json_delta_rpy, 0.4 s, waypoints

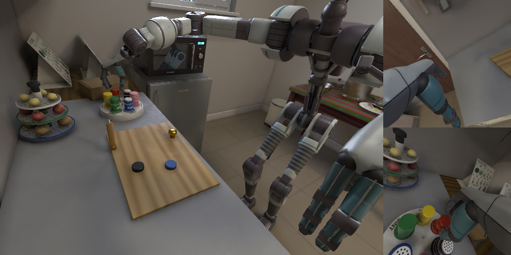R 740 -643 942, 0 0 -100, 65 -76 0, 52, tips 21 22 153, 30 94 154, 6 95 155. L 722 318 1079, 0 0 -100, -100 0 0, 119, tips 22 14 152, 30 -130 154, 6 -130 154. Base. Camera 1030 312 1311, -56 -63 -53, -78 61 10

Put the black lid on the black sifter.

{"right": {"position": {"x": 1.4, "y": 56.1, "z": 35.9}, "rotation": {"roll": 0.4, "pitch": -0.1, "yaw": 6.8}, "grip": 0.45, "thumb": {"thumb_x": 0.1, "thumb_y": -0.8, "thumb_z": 0.0}, "index": {"index_x": 0.0, "index_y": 0.5, "index_z": 0.0}, "middle": {"middle_x": 0.0, "middle_y": 0.4, "middle_z": 0.0}}, "left": {"position": {"x": -0.2, "y": 0.2, "z": 0.0}}, "base": {"forward": -0.2, "left": 0.1, "turn_left": 0.0}}
